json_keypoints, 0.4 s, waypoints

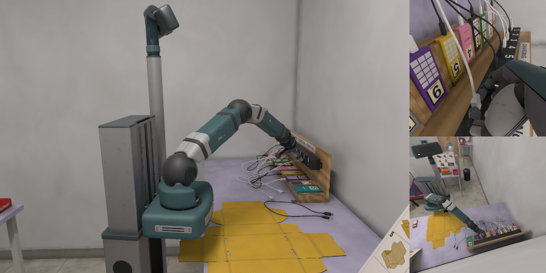R 565 616 145, 69 4 -73, -10 99 -4, 6, tips 17 32 107, 19 61 107, 7 45 62. Base. Camera 264 -845 580, -14 97 -20, 99 14 -3
{"arm": {"points": [482.8, 610.8, 232.4, 566.5, 602.9, 145.8, 564.0, 628.3, 144.8], "thumb": [17.3, 32.4, 106.6], "index": [18.8, 61.2, 107.5], "middle": [6.6, 44.7, 62.5]}, "base": [0.0, 0.0, 0.000]}

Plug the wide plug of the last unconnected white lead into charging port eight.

{"arm": {"points": [450.8, 594.9, 206.3, 555.0, 601.0, 144.9, 548.3, 632.1, 145.0], "thumb": [17.3, 28.0, 106.6], "index": [17.8, 65.0, 107.6], "middle": [6.6, 43.7, 67.0]}, "base": [-0.1, 0.0, 0.000]}
